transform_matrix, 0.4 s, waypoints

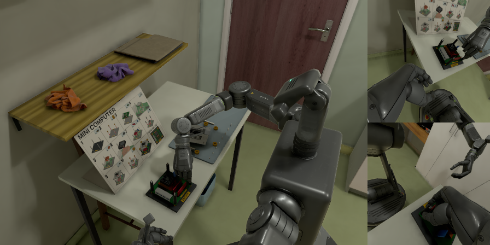R 391 -24 65, -14 -2 -99, -44 89 5, 2, tips 16 35 125, 16 60 126, 7 44 66, -10 42 59, -22 40 53. L 332 255 95, -42 -66 -62, -90 23 37, 20, tips 15 -29 124, 21 -64 125, 4 -64 125, -12 -65 122, -27 -67 109. Base. Camera 43 653 990, 37 -67 -64, -87 -49 0
right matrix: -0.885 -0.444 -0.140 0.391 -0.446 0.895 -0.018 -0.024 0.134 0.046 -0.990 0.065; gripper: 0.002; thumb: 0.016 0.035 0.125; index: 0.016 0.060 0.126; middle: 0.007 0.044 0.066; ring: -0.010 0.042 0.059; little: -0.022 0.040 0.053
left matrix: 0.104 -0.900 -0.423 0.332 -0.720 0.226 -0.656 0.255 0.686 0.373 -0.625 0.095; gripper: 0.020; thumb: 0.015 -0.029 0.124; index: 0.021 -0.064 0.125; middle: 0.004 -0.064 0.125; ring: -0.012 -0.065 0.122; little: -0.027 -0.067 0.109
base: 0.000 0.000 0.000

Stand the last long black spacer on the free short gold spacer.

right matrix: -0.885 -0.444 -0.140 0.391 -0.446 0.895 -0.018 -0.024 0.133 0.046 -0.990 0.065; gripper: 0.011; thumb: 0.016 0.029 0.125; index: 0.016 0.064 0.126; middle: 0.007 0.044 0.068; ring: -0.010 0.042 0.061; little: -0.022 0.040 0.055
left matrix: 0.103 -0.900 -0.423 0.332 -0.720 0.226 -0.656 0.255 0.686 0.372 -0.625 0.095; index: 0.021 -0.064 0.126
